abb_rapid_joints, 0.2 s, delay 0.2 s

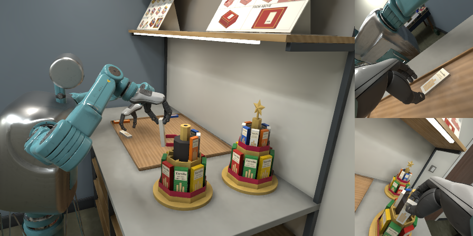R joints 150 65 -89 128 79 -90 85, 497 -258 278, 35 15 -92, 90 -33 29, 9, tips 15 32 124, 21 57 125, 4 57 125. L joints 104 53 -77 104 129 -108 -96, 415 245 68, 1 -1 -100, 91 41 0, 43, tips 15 -18 125, 21 -76 126, 4 -76 125. Torso joints 160. Base. Camera 337 -1081 568, 24 92 -32, 97 -24 3
T_ROB_R: MoveAbsJ [150.1,65.1,-88.6,128.2,78.8,-90.0,84.5], vmax, fine, tool0;
T_ROB_R: g_MoveTo 9.5;
T_ROB_R: Set_thumb [15.0,32.2,124.3];
T_ROB_R: Set_index [20.8,56.8,125.4];
T_ROB_R: Set_middle [4.3,56.6,124.8];
T_ROB_L: MoveAbsJ [104.2,53.4,-77.1,103.6,129.4,-108.2,-95.9], vmax, fine, tool0;
T_ROB_L: g_MoveTo 42.8;
T_ROB_L: Set_thumb [15.1,-18.0,124.8];
T_ROB_L: Set_index [21.2,-75.9,126.0];
T_ROB_L: Set_middle [3.7,-75.7,125.4];
Set_torso [160.2];
Set_base [0.0,0.0,0.0];

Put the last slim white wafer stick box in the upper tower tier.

T_ROB_R: MoveAbsJ [147.7,67.1,-89.6,128.2,74.5,-87.1,82.2], vmax, fine, tool0;
T_ROB_R: g_MoveTo 0.0;
T_ROB_R: Set_thumb [15.7,42.8,121.4];
T_ROB_R: Set_index [20.5,51.5,123.7];
T_ROB_R: Set_middle [4.3,54.6,123.8];
T_ROB_L: MoveAbsJ [102.2,54.0,-77.6,103.9,127.3,-107.5,-97.5], vmax, fine, tool0;
T_ROB_L: Set_thumb [14.9,-18.2,124.8];
T_ROB_L: Set_middle [3.8,-75.7,125.3];
Set_base [0.0,-0.1,0.0];
